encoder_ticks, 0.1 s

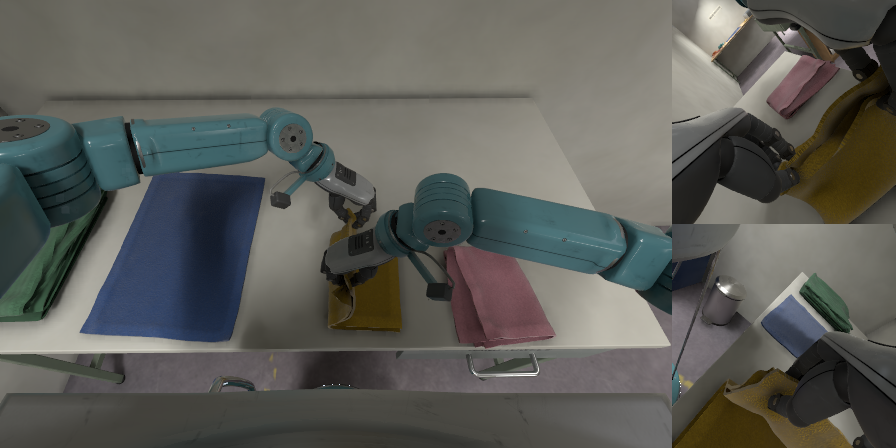R joints 53 36 -77 118 62 -58 -11, 320 -22 924, 0 0 -100, 5 100 0, 2, tips 15 40 123, 16 58 125, 4 57 125. L joints 77 17 -96 78 100 -45 -42, 451 -29 919, 0 -1 -100, 5 100 -1, 0, tips 16 -42 122, 25 -56 125, 4 -56 125. Torso joints 382. Base. Head 0 57. Camera 114 0 1425, 54 0 -84, 0 -100 0
2656,2455,1167,3395,2758,1393,1920,2,15,40,123,16,58,125,4,57,125,2922,2247,951,2941,3191,1541,1565,0,16,-42,122,25,-56,125,4,-56,125,382,0,0,2048,2048,2699

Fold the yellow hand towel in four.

2681,2411,1160,3386,2750,1376,1960,0,19,67,110,19,38,116,5,48,121,2929,2290,960,2973,3201,1525,1553,0,19,-68,109,20,-38,117,5,-46,120,382,0,0,2048,2048,2699
